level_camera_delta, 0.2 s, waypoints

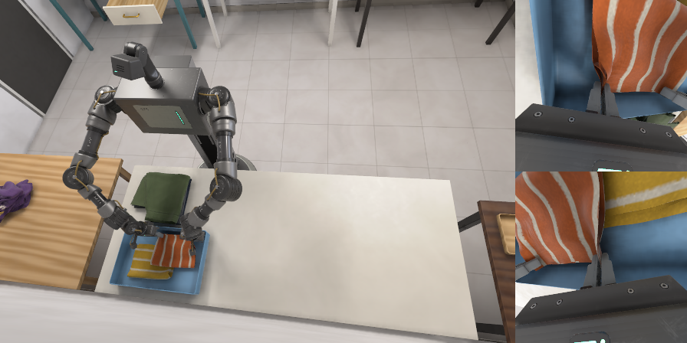R -686 1428 338, 31 95 -4, -94 31 12, 4. L -510 1428 315, -31 95 4, -94 -31 12, 4. Base. Camera 2270, -11 90 43, 99 12 0

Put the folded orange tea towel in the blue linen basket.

R500506501500500500496 L501506501500500500496 B500500500
